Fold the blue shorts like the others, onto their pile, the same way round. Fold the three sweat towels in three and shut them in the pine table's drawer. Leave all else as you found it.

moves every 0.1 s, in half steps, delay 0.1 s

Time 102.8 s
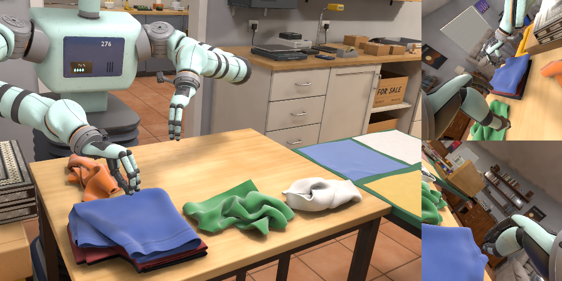C522 R463596429542586471572449453004t512531604i519548606m503548606e351559467 L482587483500598482507518598065t513500605i518422605m503422605e515563570

R435484524509488512500t500493501i499507500m500507500
R438486523510488513500t500497501i499502500m500502500
R440486523510486513500t501493500i499507499m500507499
R442488524508484513500t501499500i499500499m501501499e518414506
R441488526506482515500t501495500i500505500m500506500e523410510
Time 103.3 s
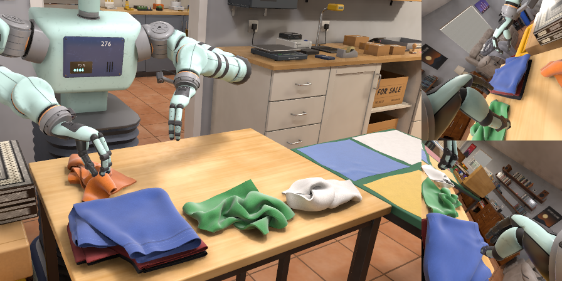C522 R446591437535592481582460459019t512523605i518555605m503555605e336543467 L482587483500598482507518598065t513500605i518422605m503422605e515563570

R442488524505482516500t500498500i500502500m500502500e529410512
R442488521505482516500t500493500i500507500m500507500e538402519
R440486517504484515500t500498500i500502500m500501500e531418518
R440484517500480517500t500494500i500506500m500506500e509460512
R439496524504476518500t500498500i500502500m500501500e500494503
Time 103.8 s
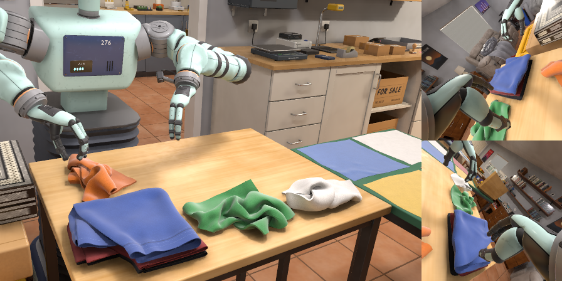C522 R431587444525596487592472472029t512518605i518560605m503560605e330522473 L483587483499598482507518598065t513500605i518422605m503422605e515562570

R440494527510474517500t500493500i500507500m500507500e498494503
R440494527508476516500t500498500i500501500m500501500e505484504
R445498526506478515500t500494500i500506500m500506500e516476502
R452498524506482512500t500498500i500501500m500501500
R461500518504484508500t500493500i500506500m500506500
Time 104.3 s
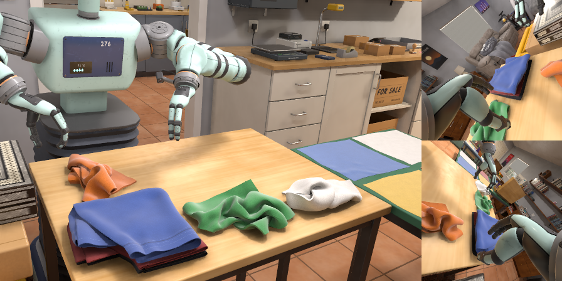C522 R416585454512599496598487488042t512512605i518567605m503567605e316525478 L482587483500598482507518598065t513500605i518422605m503422605e515563570

R472504511502488507500m500505500
R483506502i500504500
hold
hold
hold
hold
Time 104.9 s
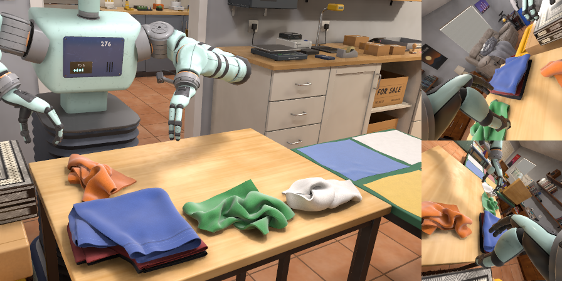C522 R412585458509600498599491492053t512507605i518572606m503572605e312525480 L482587483500598482507518598065t513500605i518422605m503422605e515563570

R495502494
hold
R495502494
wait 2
B499500500
B490500499
B476500497
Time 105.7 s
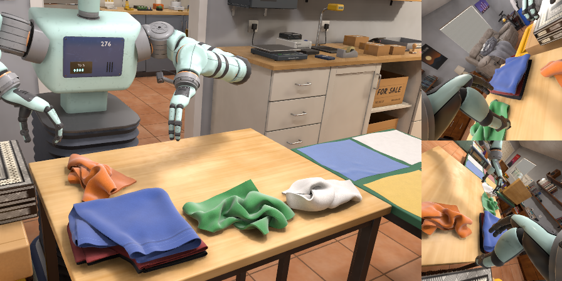C522 R411585458509600499599491492053t512507605i518572606m503572605e311525480 L482587483500598482507518598065t513500605i518422605m503422605e515563570

R492498501 B465500495
R488494506498496499500 B463500495
R493500500 B471500497
B486500499
hold
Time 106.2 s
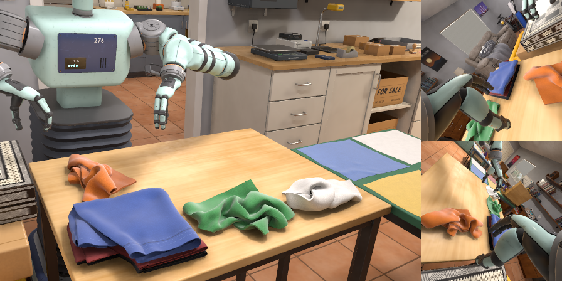C522 R400583473509600498599490491053t512507605i518572606m503572605e301525495 L471585497500598481509519598065t513500605i518422605m503422605e506563582

hold
R498506486496492502500
R490496500
hold
hold
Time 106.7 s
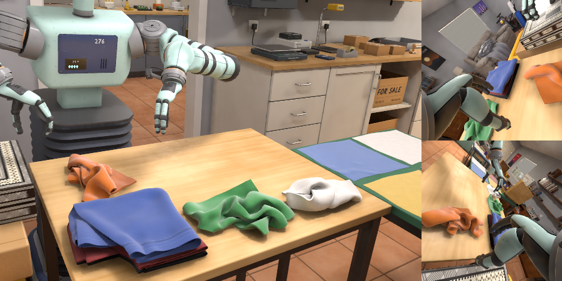C522 R401585471508600498599492491053t512507605i518572606m503572605e301525495 L473588495499598483508517598065t513500605i518422605m503422605e506563582

hold
R499508487500496500500
R497506490
R496504495t501501500 L492500501500498500500t500499500i500501500
R505508494497496500500m500499500 L486504502501494498500m500501500
